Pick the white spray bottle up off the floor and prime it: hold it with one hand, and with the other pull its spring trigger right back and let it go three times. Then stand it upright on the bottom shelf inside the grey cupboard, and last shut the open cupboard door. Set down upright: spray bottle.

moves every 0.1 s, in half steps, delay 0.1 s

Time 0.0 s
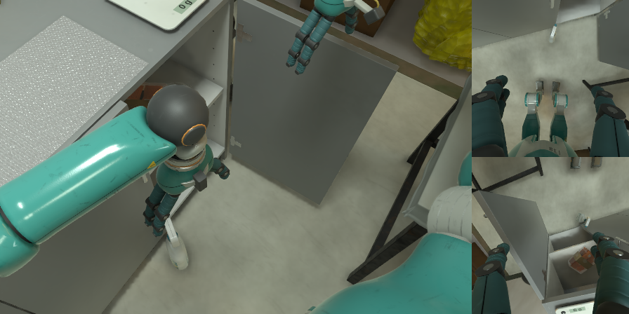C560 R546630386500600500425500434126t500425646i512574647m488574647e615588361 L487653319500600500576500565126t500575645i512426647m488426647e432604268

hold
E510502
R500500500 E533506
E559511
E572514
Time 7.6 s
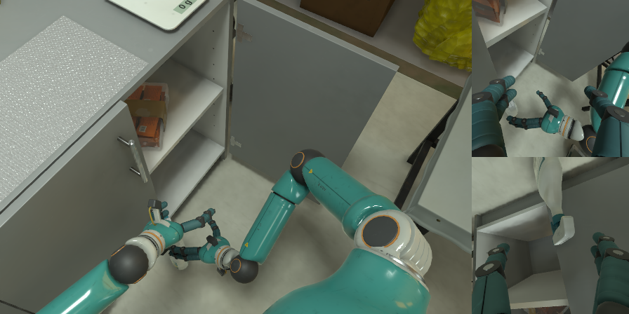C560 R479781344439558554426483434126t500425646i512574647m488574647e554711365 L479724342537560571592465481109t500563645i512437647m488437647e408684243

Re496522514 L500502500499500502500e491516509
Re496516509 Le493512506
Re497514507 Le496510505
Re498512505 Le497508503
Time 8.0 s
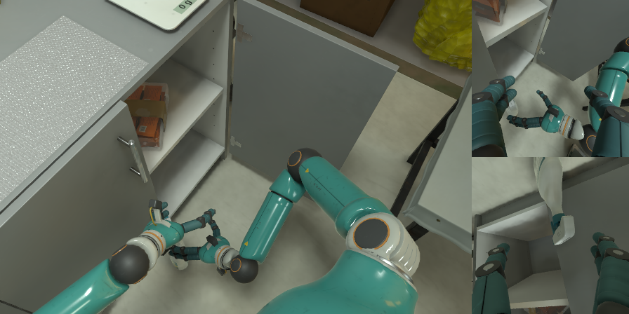C560 R479781344439557554426483434126t500425646i512574647m488574647e553716369 L479724341537560571592466481109t500563645i512437647m488437647e406687245

Re498510504 Le497506503
hold
R498502499e497504501 Le498502499
Re497504501
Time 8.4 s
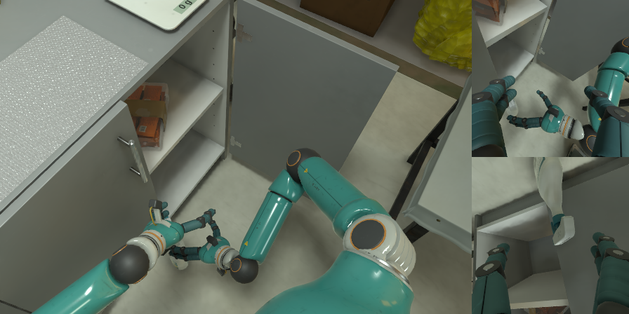C560 R479781344439558554426483434126t500425646i512574647m488574647e553718370 L479724341537560571592466481109t500563645i512437647m488437647e405689246

hold
hold
hold
hold
R492510494503504499500t500503500i500497500m500497500
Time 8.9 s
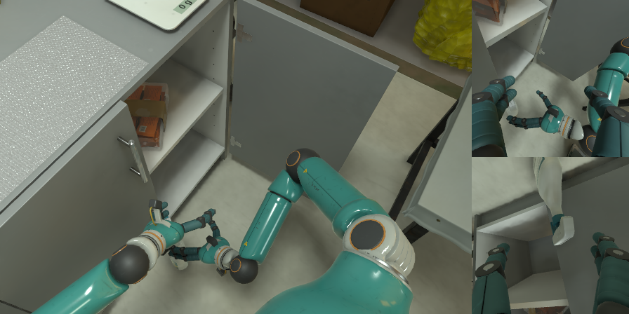C560 R479782344439557554426483434126t500425646i512574647m488574647e553718370 L479724341537560571592466481109t500563645i512437647m488437647e405689246

R480522486505508498500t500505500i500495500m500495500
R470538480511514496500
R464552477514518493500t500504500i500496500m500496500
R467560481517520492500t500504500i500496500m500496500e443550423
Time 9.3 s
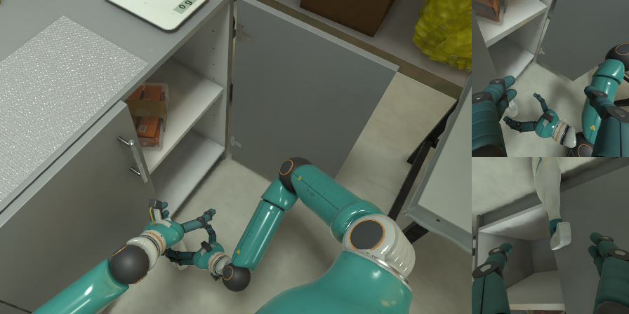C560 R475786342443556560422487438122t500430646i512569647m488569647e547724364 L479724341537561571592466481109t500563645i512437647m488437647e405689246

R475562488515520491500i500496500m500496500
R485552495512514492500i500500499m500500499
R494538499507510494500t500505502i500496501m500496501
R497520501t500501500i500499500m500499500
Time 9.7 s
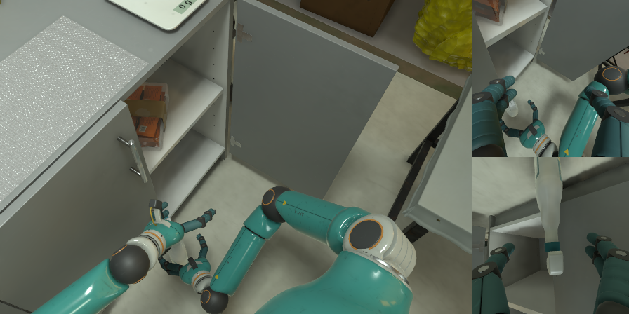C560 R470798339455552573414498449114t500434646i512565647m488565647e537733349 L479724341537561571592466481109t500563645i512437647m488437647e405689246

Rt500504501i500495501m500495501
R502500501500500500500t500499498i500501499m500501499
R502500501t500499499
R500502500t500501499i500498499m500498499
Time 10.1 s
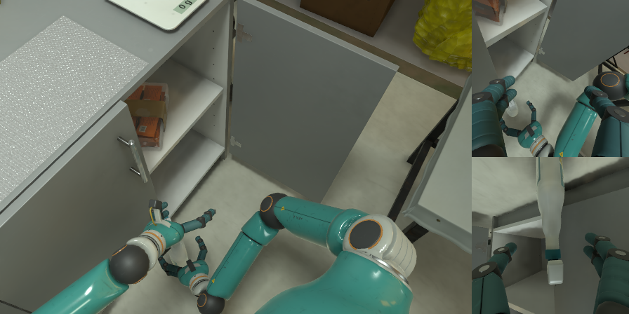C560 R470801339457551575413500451108t500437646i512562647m488562647e537735346 L479724341537560571592466481109t500563645i512437647m488437647e405689246

R495512506t500504500i500495500m500495500
R492526514t500505500i500495500m500495500
R488544521500498500500t500504500i500495500m500495500
R484560526i500495500m500495500
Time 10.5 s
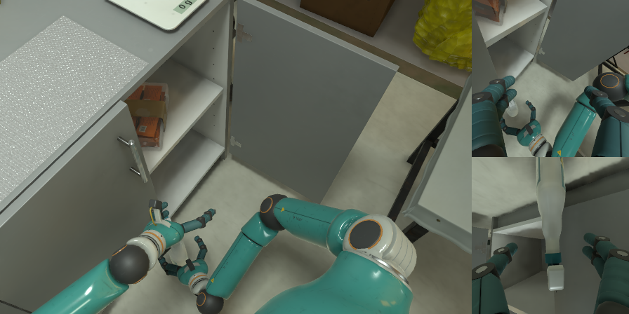C560 R469804341458551575413500451103t500439646i512559647m488559647e537736345 L479724341537560571592466481109t500563645i512437647m488437647e405689246

R483570527501498498500t500502500i500495500m500495500e489514466
R486572526t500502500i500495500m500495500e486516458
R488560521500498500500t500503500i500495500m500495500e490516458
R493544515t500504500i500494500m500494500
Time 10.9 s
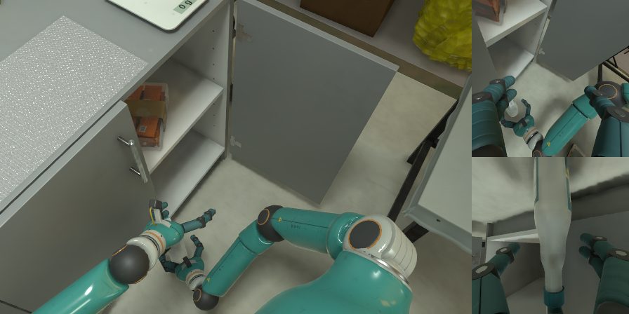C560 R465818346457551575413501450094t500442646i512553646m488553646e535739338 L479725341537561571592466482109t500563645i512437647m488437647e405689246

R495532511t500504500i500494500m500494500
R495524506t500504500i500495500m500495500
R496512505t500504500i500495500m500495500
R500504500t500504500i500495500m500495500
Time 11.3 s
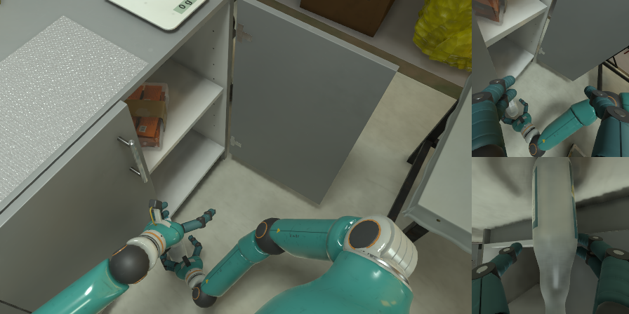C560 R464826349456551575414501449082t500447646i512546646m488546646e534742330 L479725341537560571592466481109t500563645i512437647m488437647e405689246

Rt500504500i500495500m500495500
Rt500505500i500495500m500495500
Rt500505500i500495500m500495500
Rt500504500i500495500m500495500
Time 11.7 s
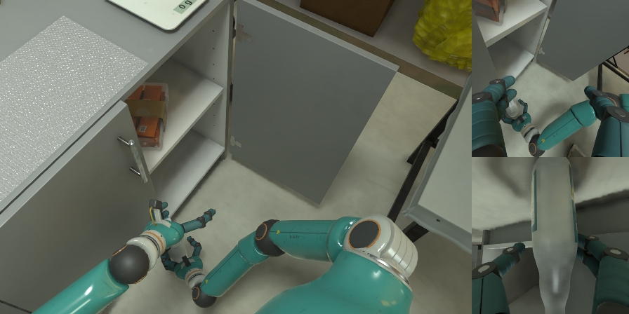C560 R464826349456551574414501449072t500452646i512541646m488541646e534742331 L479725341537560571592466481109t500563645i512437647m488437647e405689246

Rt500504500i500495500m500495500
Rt500505500i500500501m500495500
Rt500505500i500501500m500495500
Rt500505500m500495500
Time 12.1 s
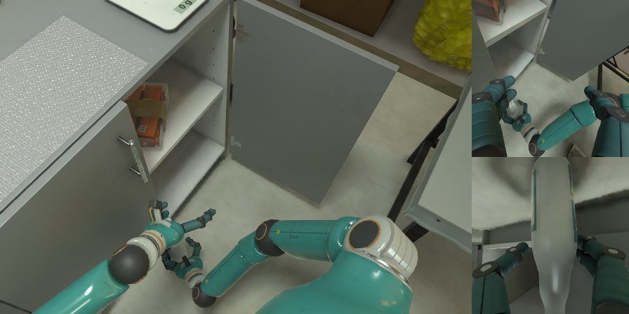C560 R464826349456551574414501449063t500457646i512538647m488536646e534742331 L479725341537560571592466481109t500563645i512437647m488437647e405689246

Rt500505500m500501500
Rt500505500m500501500
Rt500505500
Rt500505500
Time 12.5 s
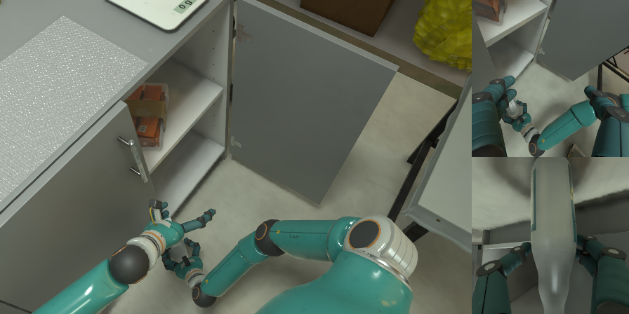C560 R464826349457551574414501449055t500465646i512539647m488536647e534742331 L479725341537560571592466481109t500563645i512437647m488437647e405689246

Rt500505500
Rt500501500
Rt500510498i500492499m500492499
Rt500521493i500483497m500482496
Rt500530489i500476495m500475494
R498500499
Rt500530489i500476495m500475494
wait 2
R502486501 L498514499505504498500
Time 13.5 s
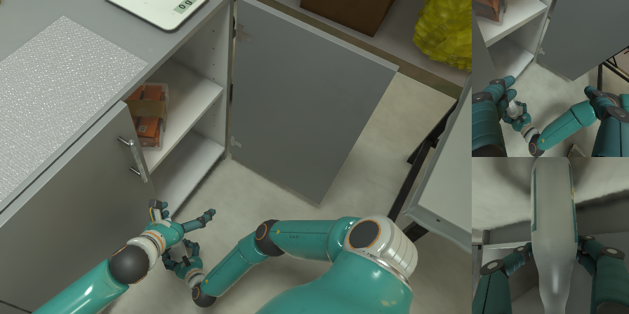C560 R464826349457551574414500449049t500469645i512536646m488534646e534742330 L479725341537560571592466481109t500563645i512437647m488437647e405689246

R508472502500498500500 L495530496510506498500
R523458508502492501500 L492552494517510497500
R543448511502484501500 L492566494523514497500
R567454517500476500500e555464600 L488578492528516497500
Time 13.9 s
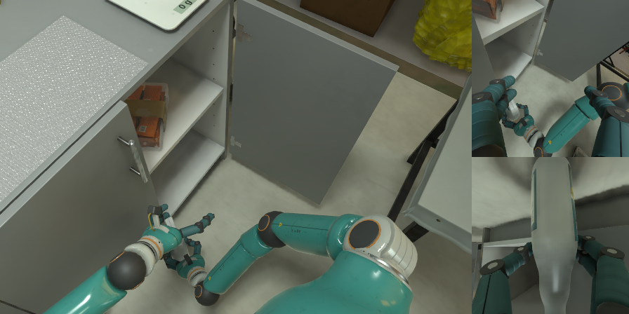C560 R466822349454551573415500447049t500469645i512536646m488534646e537740338 L478731341541555573591466475109t500563645i512437647m488437647e405694241

R580462521500468500500e564456600 L486582492528516495500
R580466528502464501500e567452590 L486582492528516495500
R573462529500464500500e565446580 L485580495530516496500
R559452529500468500500e557436572 L485576495528516495500
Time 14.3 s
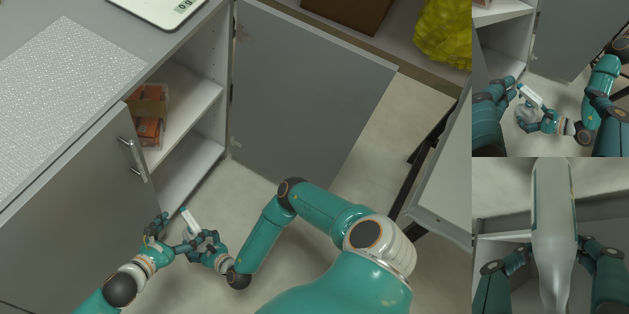C560 R482814353440551561429501430049t500469645i512536646m488534646e550731359 L476748339551539577586471457109t500563645i512437647m488437647e407703234

R549446527500470500500e551434563 L486568496526514496500e509516524
R532450521499476502500 L488548497519510498500e507510527
R522460514500484500500 L491532500514508498500e507510519
R508476506 L496516500
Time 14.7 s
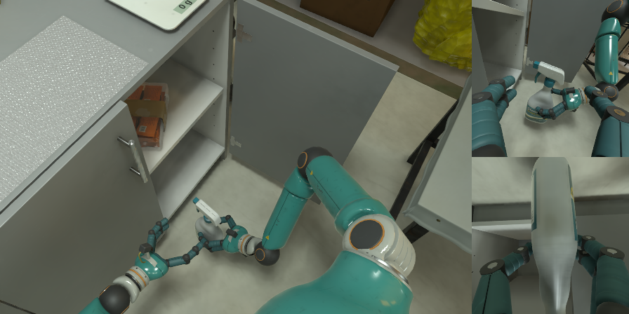C560 R492804359428551547446500416049t500469645i512536646m488534646e561717372 L473762338560523576580478444109t500563645i512437647m488437647e409707237

hold
hold
hold
L511502509t500498500
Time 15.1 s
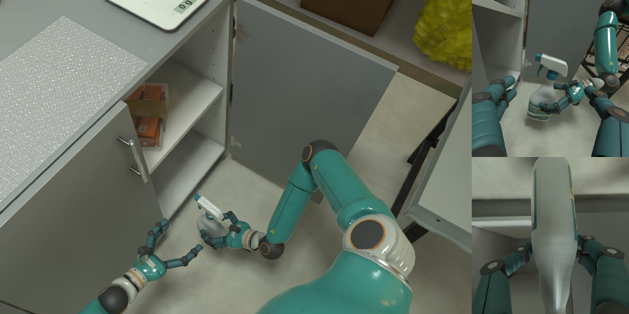C560 R493801359426551544449501414049t500469645i512536646m488534646e563714374 L473764338562520576578479441109t500563645i512437647m488437647e410709238

L524508524t500494501i500503501m500503501
L539514540500502500500t500499500i500502500m500502500
R502496501 L551518552t500497500i500502500m500502500
L557520559t500493501i500505501m500505501
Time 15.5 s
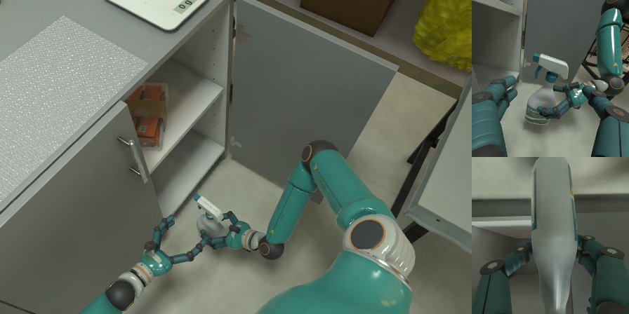C560 R493801359426551545449501414049t500469645i512536646m488534646e563714374 L479767344563520575578479441104t500560646i512439647m488439647e414714246

L554518560t500488501i500508501m500508501
L542514548t500504499i500499499m500499499
L530510536500500500500t500508499
L521506525i500495499m500495499
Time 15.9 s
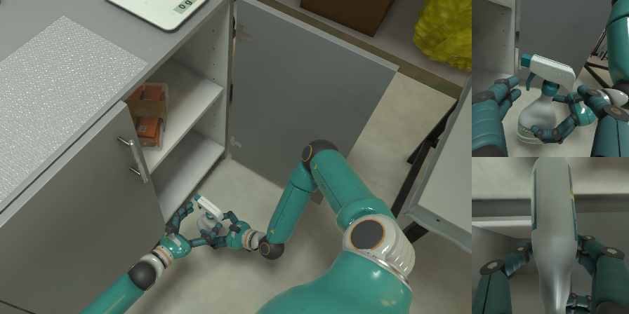C560 R493801359426551545449501414049t500469645i512536646m488534646e563714374 L489770355563520575578479441092t500553647i512444648m488444648e420719254

L516504518
L508502510
hold
hold
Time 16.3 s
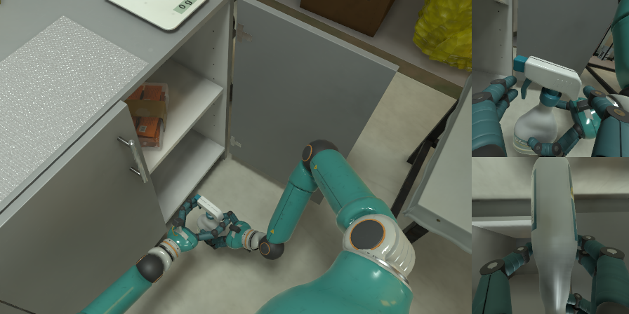C560 R493801359426551545449501414049t500469645i512536646m488534646e563714374 L493771359563520575578479441105t500562646i512440647m488440647e424721259

hold
Lt500490500i500508500m500508500
Lt500486500i500512500m500512500
Li500512500m500512500
Li500512500m500512500
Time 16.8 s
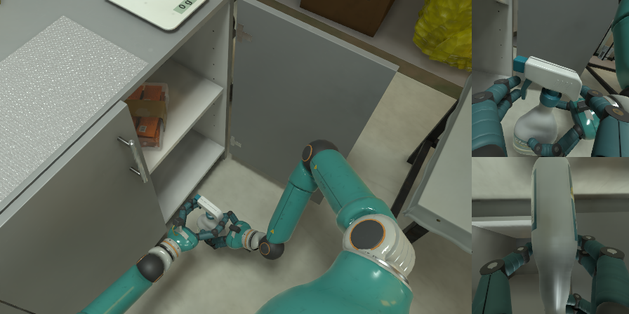C560 R493801359426551545448501414049t500469645i512536646m488534646e563714374 L493771359563520575578479441086t500551646i512448647m488448647e424721259

Lt500509500i500512500m500499500
Li500512500
Lt500491500i500505500m500508500
Lt500474499i500513498m500520499
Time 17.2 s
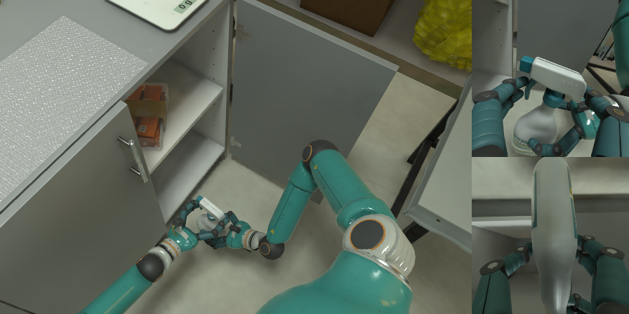C560 R493801359426551545449501414049t500469645i512536647m488534646e563714374 L492771359563520575578479441085t500556646i512460647m488450647e424721259

Lt500464496i500521496m500527497
Lt500469496i500525495
Lt500465494i500530494m500526496
Lt500464493i500531493
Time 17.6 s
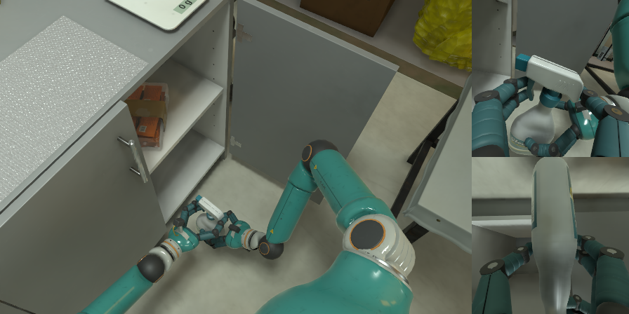C560 R493801360426550545448501414049t500469645i512536647m488534646e563714374 L493771359563520575577477441070t500549646i512462646m488461646e424721259

L495500502503500503500t500464493
Li500529493
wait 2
Lt500481499i500515498m500510499
Lt500501500i500501500m500501500
Lt500502500i500499500m500499500
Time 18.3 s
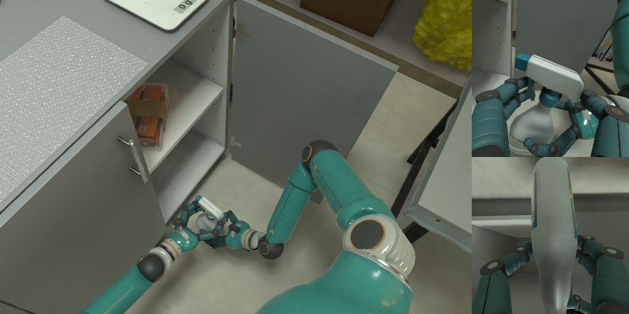C560 R493801360426550545448501414049t500469645i512536647m488534646e563714374 L493771359564520575577477440070t500549645i512462646m488462647e424721259

R503498497 Lt500501500i500498500m500499500
Lt500499501i500498500m500502500
Lt500503500i500489500m500494500
Lt500509500i500482499m500489499
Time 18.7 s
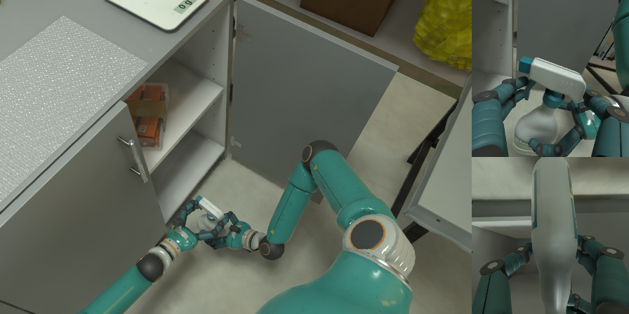C560 R493801359427551545448501414049t500469645i512536647m488534646e563715374 L492771359563520575578479440083t500556645i512458647m488453647e424721259

Lt500509500i500485500m500488500
Lt500502500i500493500m500493500
Lt500495500i500499500m500499500
Lt500494500i500502500
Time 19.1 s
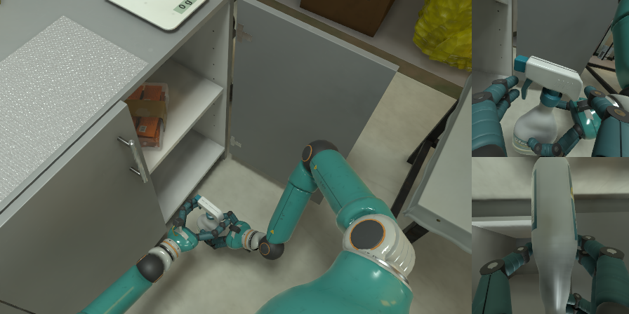C560 R493801359426551545448501414049t500469645i512536647m488534646e563714374 L493771359563520575577479440103t500562645i512443647m488442647e424721259

hold
Li500501500m500501500
hold
hold
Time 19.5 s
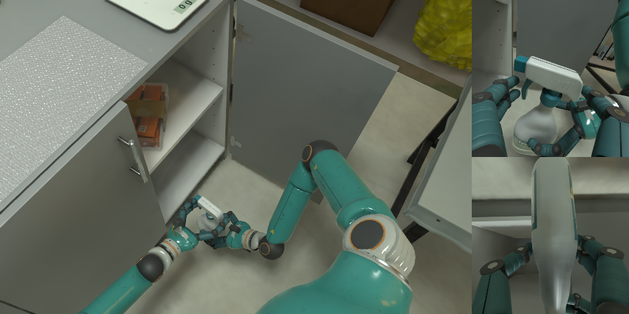C560 R493801359426551545449501414049t500469645i512536647m488534646e563714374 L493771359563520575577479440097t500557645i512444646m488444646e424721259

Lt500493500i500509500m500509500
Lt500489500i500512500m500512500
Lt500490500i500512500m500512500
Lt500501500i500512500m500499500
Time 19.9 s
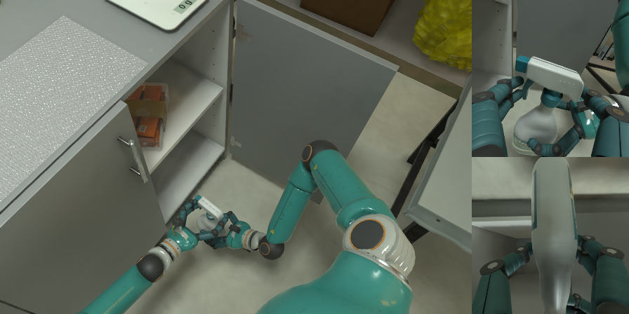C560 R493801359426551545449501414049t500469645i512536647m488534646e563714374 L493771359563520575577479440083t500551645i512453646m488450646e424721259

Lt500499500i500503500m500505500
Lt500484500i500511500m500515500
Lt500470497i500519498m500524498
Lt500466496i500522497m500526498
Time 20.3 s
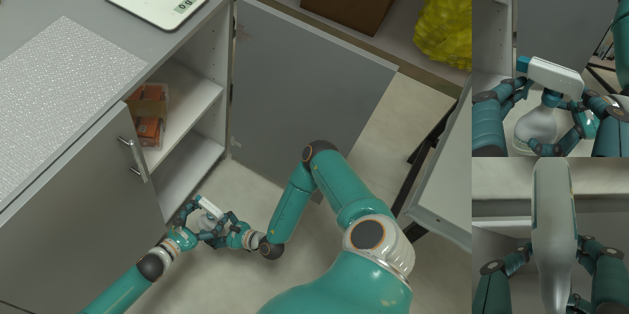C560 R493801359426551545449501414049t500469645i512536647m488534646e563714374 L493771359563520575577479440079t500551646i512457647m488453647e424721259

Lt500465494i500527495m500527496
Lt500464493i500528495m500524496
Lt500465492i500528494m500521496
hold
hold
